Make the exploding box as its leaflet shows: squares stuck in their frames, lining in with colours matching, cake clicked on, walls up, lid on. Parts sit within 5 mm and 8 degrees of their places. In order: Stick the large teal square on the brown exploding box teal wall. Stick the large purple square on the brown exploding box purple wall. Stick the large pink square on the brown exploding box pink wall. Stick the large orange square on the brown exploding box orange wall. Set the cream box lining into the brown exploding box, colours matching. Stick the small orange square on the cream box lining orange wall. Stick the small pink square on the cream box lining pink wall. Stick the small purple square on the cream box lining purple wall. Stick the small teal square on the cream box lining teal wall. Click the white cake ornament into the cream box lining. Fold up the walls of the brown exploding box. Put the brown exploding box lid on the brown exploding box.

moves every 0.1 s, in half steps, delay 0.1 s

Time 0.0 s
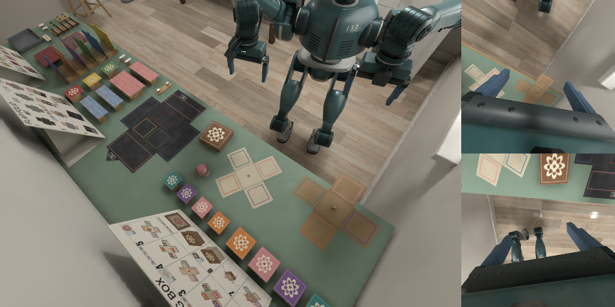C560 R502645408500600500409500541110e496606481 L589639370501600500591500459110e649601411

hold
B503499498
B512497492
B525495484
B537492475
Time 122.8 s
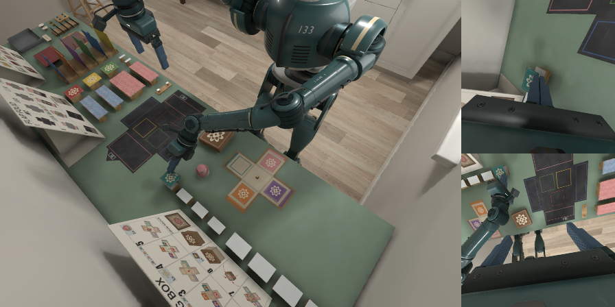C560 R431611395500600500426500567110e448573466 L427691342445571456539569562000e528632357

L559456525499498489500
L581476522503498490500
L598496517503500490500
L605510513501500492500
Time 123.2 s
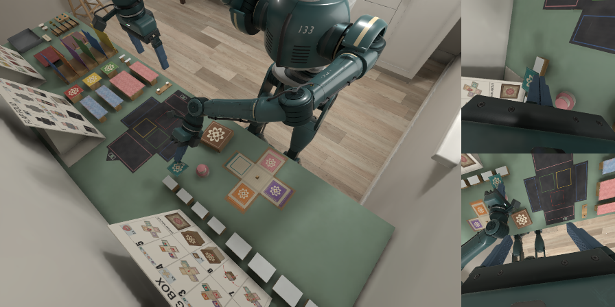C560 R431611395500600500426500567110e448573466 L438682347451574453544567560000e534623350

L606512511501498492500e557476453
L608512512503498490500
L608510512503498490500
L608512512503498490500
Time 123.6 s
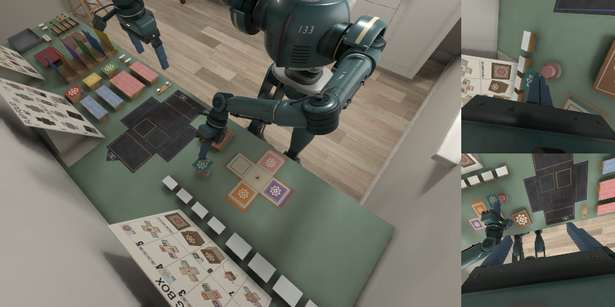C560 R431611395500600500426500567110e448573466 L461683350456577454548564560000e547618339

L603516512503498490500
L587532509502498492500
L567544507502500494500
L539544504502500494500
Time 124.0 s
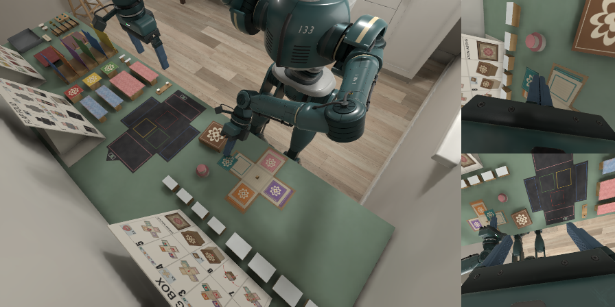C560 R431611395500600500426500567110e448573466 L482687353460580455551560561000e558617333

L516532503
L504518501
hold
hold
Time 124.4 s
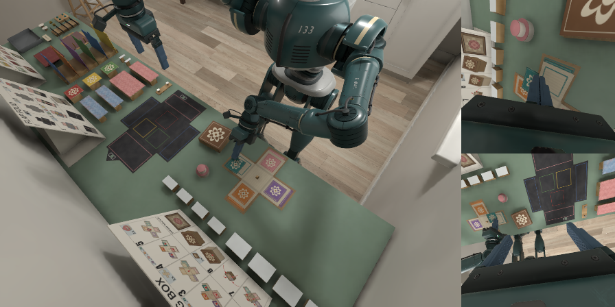C560 R431611395500600500426500567110e448573466 L487694353462581455552559562000e560621332

hold
hold
L505500504
L510504509500502500500
L510512509e497502501
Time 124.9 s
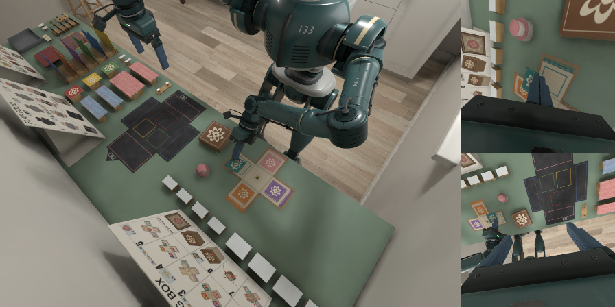C560 R431611395500600500426500567110e448573466 L488694354462581455552558562000e560621331

L506520506500504500500e497506501
L501518503e497508501
L502516501
hold
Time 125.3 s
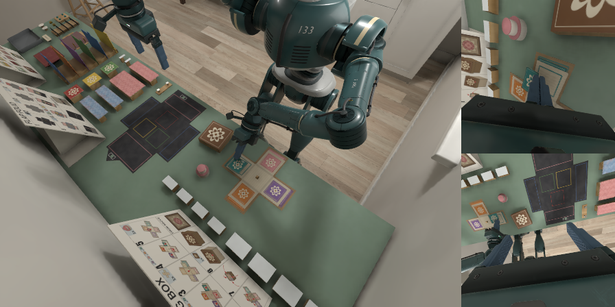C560 R431611395500600500426500567110e448574466 L489698355461581456554558561000e560622332

L499502502
L503504505503500499500
L508508509506500496500
L510514509509500490500
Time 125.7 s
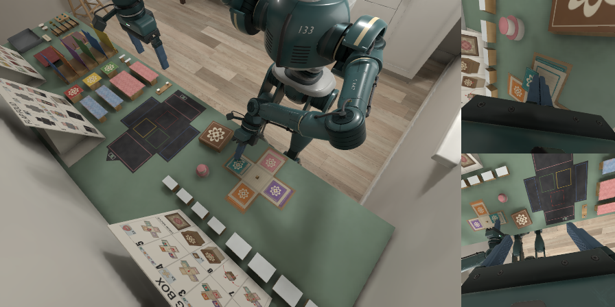C560 R431611395500600500426500567110e448574466 L489699356462582457554557562000e559623332

L510520509512500489500
L508522509514500488500
L506522506514500488500
L503520503512500489500
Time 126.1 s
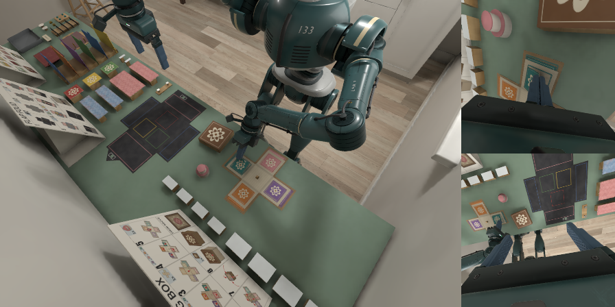C560 R431611395500600500426500567110e448574466 L491703357469588465559547566000e560624331

L501516503509500492500
L500508500
L500506500503500499512
L497504497506500494500
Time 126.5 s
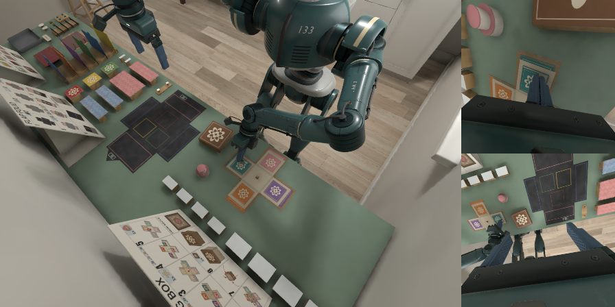C560 R431611395500600500426500567110e448574466 L491705358473591470561541568000e560625331

L494500494512500489500
L495496496517500487500
L501500498517500487503
L502502501515500486500
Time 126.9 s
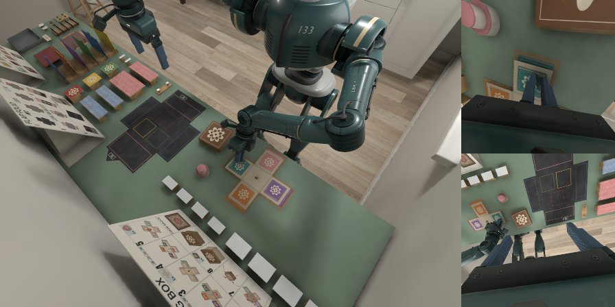C560 R431611395500600500426500567110e448574466 L491706357481596479563529572015e560625331

L502502501515500486503
L501504503518500485500
L501504503518500485503
L501506503515500486500
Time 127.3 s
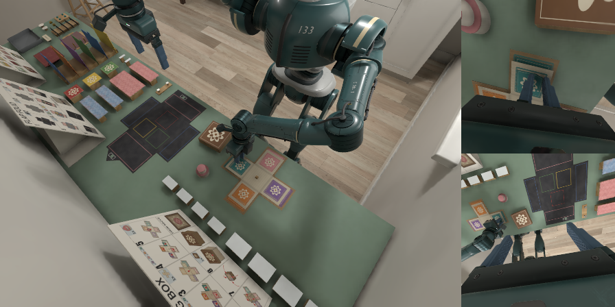C560 R431611395500600500426500567110e448574466 L491706357491599491566513574021e559626332

L504508501515500486500
L503508503517500487500
L504508506515500486508
L506506506509500490500
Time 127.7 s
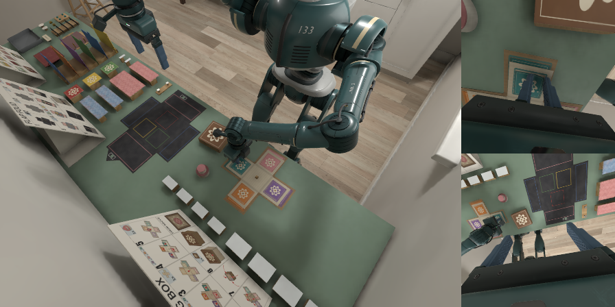C560 R431611395500600500426500567110e448574466 L492708358502600503566497575025e558629332

L506506506
hold
L503506503
L504500501
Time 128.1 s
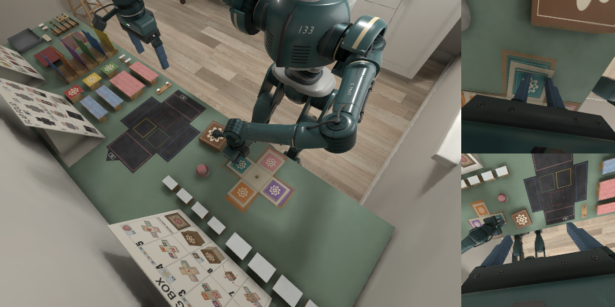C560 R431611395500600500426500567110e448574466 L492708359504600505566493575030e557629333

L503494499500500500500
L499490483494500504500e510484495
L497492472489500509500e513482494
L497500478491500508500e508492496
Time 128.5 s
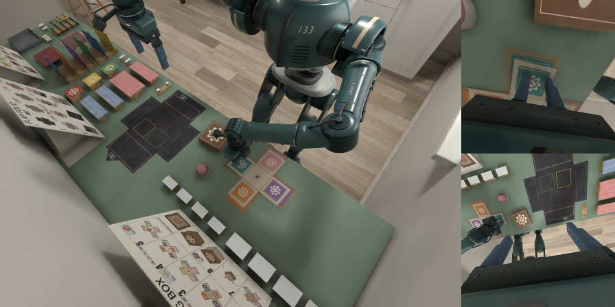C560 R431611395500600500426500567110e448573466 L492706357502600502566497575029e558628332

L499510491
L501514498
L500514500
L500502500
